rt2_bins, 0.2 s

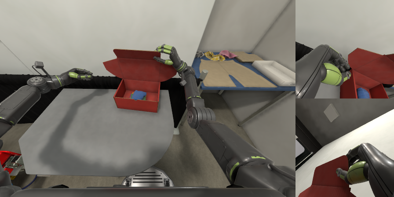R 625 -45 1124, 25 97 1, -19 3 98, 10, tips 23 37 123, 20 66 126, 4 59 125, -13 58 122, -27 60 110. L 603 350 1011, 18 -95 -27, -98 -19 1, 3, tips 15 -38 124, 21 -57 125, 4 -56 125, -12 -57 121, -28 -59 109. Base. Head 0 48. Camera 101 2 1360, 67 0 -74, 0 -100 0

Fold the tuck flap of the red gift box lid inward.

0 123 128 125 127 115 128 224 127 125 129 128 128 128 128 128 128 128 129 128 128 130 128 128 128 128 128 128 128 245 128 128 128 128 128 128 128 128 128 128 128 128 128 128 128 128 128 128 128 128
